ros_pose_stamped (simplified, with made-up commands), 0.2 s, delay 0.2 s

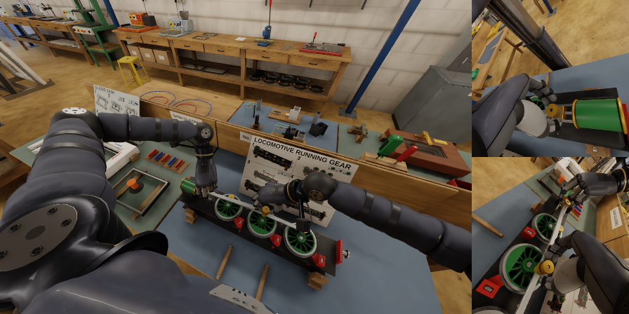R 380 46 181, 1 -1 -100, -8 100 -1, 31, tips 15 24 124, 23 70 125, 6 70 125, -10 40 65, -22 39 59. L 349 286 181, 0 1 -100, 86 50 0, 31, tips 15 -24 125, 24 -69 125, 6 -70 125, -10 -40 66, -22 -39 60. Base. Camera 121 36 720, 60 30 -74, 45 -89 0
right_pose: {position: {x: 0.3799, y: 0.0456, z: 0.1815}, orientation: {x: -0.039, y: 0.999, z: -0.005, w: 0.003}}
right_gripper: {position: 0.0307}
right_thumb: {thumb_x: 0.0146, thumb_y: 0.0241, thumb_z: 0.1244}
right_index: {index_x: 0.0235, index_y: 0.0699, index_z: 0.1251}
right_middle: {middle_x: 0.0064, middle_y: 0.0697, middle_z: 0.1253}
right_ring: {ring_x: -0.0097, ring_y: 0.0402, ring_z: 0.0655}
right_little: {little_x: -0.0216, little_y: 0.0391, little_z: 0.0594}
left_pose: {position: {x: 0.3493, y: 0.2865, z: 0.1810}, orientation: {x: -0.499, y: -0.867, z: -0.002, w: 0.002}}
left_gripper: {position: 0.0309}
left_thumb: {thumb_x: 0.0149, thumb_y: -0.0237, thumb_z: 0.1245}
left_index: {index_x: 0.0236, index_y: -0.0695, index_z: 0.1251}
left_middle: {middle_x: 0.0059, middle_y: -0.0697, middle_z: 0.1251}
left_ring: {ring_x: -0.0099, ring_y: -0.0403, ring_z: 0.0657}
left_little: {little_x: -0.0215, little_y: -0.0388, little_z: 0.0599}
base: {forward: 0.0000, left: 0.0000, turn_left: 0.000}

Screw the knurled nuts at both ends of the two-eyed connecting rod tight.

right_pose: {position: {x: 0.3805, y: 0.0460, z: 0.1821}, orientation: {x: -0.406, y: 0.914, z: -0.003, w: -0.001}}
right_gripper: {position: 0.0309}
right_thumb: {thumb_x: 0.0147, thumb_y: 0.0238, thumb_z: 0.1244}
right_index: {index_x: 0.0235, index_y: 0.0698, index_z: 0.1251}
right_middle: {middle_x: 0.0064, middle_y: 0.0698, middle_z: 0.1252}
right_ring: {ring_x: -0.0098, ring_y: 0.0406, ring_z: 0.0658}
right_little: {little_x: -0.0214, little_y: 0.0394, little_z: 0.0595}
left_pose: {position: {x: 0.3494, y: 0.2857, z: 0.1807}, orientation: {x: -0.146, y: -0.989, z: 0.000, w: 0.001}}
left_gripper: {position: 0.0311}
left_thumb: {thumb_x: 0.0149, thumb_y: -0.0232, thumb_z: 0.1238}
left_index: {index_x: 0.0236, index_y: -0.0695, index_z: 0.1250}
left_middle: {middle_x: 0.0059, middle_y: -0.0698, middle_z: 0.1251}
left_ring: {ring_x: -0.0099, ring_y: -0.0404, ring_z: 0.0649}
left_little: {little_x: -0.0213, little_y: -0.0387, little_z: 0.0599}
